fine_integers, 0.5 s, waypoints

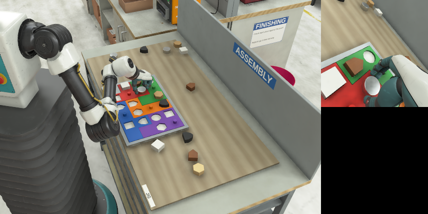R 344 -377 45, 1 1 -100, 82 -57 1, 46, tips 15 16 124, 24 77 126, 7 77 126, -10 43 57, -22 41 52. Base. Camera -797 -688 1021, 72 14 -68, 19 -98 0
34405,-37731,4535,27793,14640,252,4609,1474,1593,12428,2391,7703,12562,661,7700,12552,-1005,4327,5652,-2187,4109,5194,0,0,0

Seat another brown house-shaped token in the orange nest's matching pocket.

34573,-38402,6907,27793,14640,250,4658,1492,1626,12424,2391,7763,12565,659,7767,12549,-994,4100,6514,-2134,3915,5899,4,-2,1
